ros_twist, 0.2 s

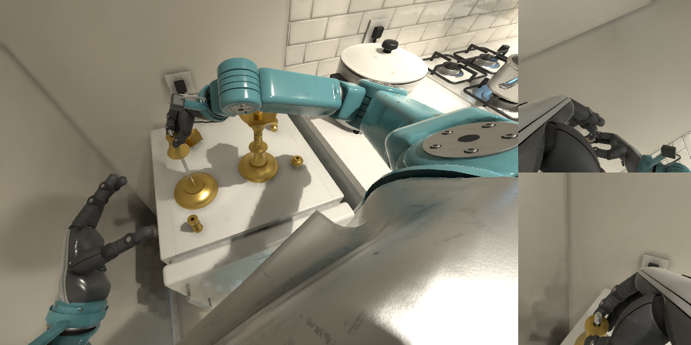R 492 -146 226, 19 54 -82, 96 -27 4, 18, tips 16 30 124, 22 63 125, 4 62 125. L 347 -6 278, 0 -94 35, -100 0 0, 96, tips 15 12 123, 21 -106 124, 4 -106 125. Base. Head -43 53. Camera 104 -50 561, 44 -40 -80, -68 -74 0

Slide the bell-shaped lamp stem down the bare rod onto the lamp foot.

right_twist: {linear: {x: -0.001, y: -0.003, z: -0.163}, angular: {x: 0.00, y: 0.00, z: 0.00}}
right_gripper: {position: 0.003}
right_thumb: {thumb_x: 0.000, thumb_y: 0.000, thumb_z: 0.000}
right_index: {index_x: 0.000, index_y: 0.000, index_z: 0.000}
right_middle: {middle_x: 0.000, middle_y: 0.000, middle_z: 0.000}
left_twist: {linear: {x: 0.000, y: 0.000, z: 0.000}, angular: {x: 0.00, y: 0.00, z: 0.00}}
left_gripper: {position: 0.096}
left_thumb: {thumb_x: 0.000, thumb_y: 0.000, thumb_z: 0.000}
left_index: {index_x: 0.000, index_y: 0.000, index_z: 0.000}
left_middle: {middle_x: 0.000, middle_y: 0.000, middle_z: 0.000}
cmd_vel: {linear: {x: 0.000, y: 0.000}, angular: {z: 0.00}}
head: {pan: 0.00, tilt: 0.00}
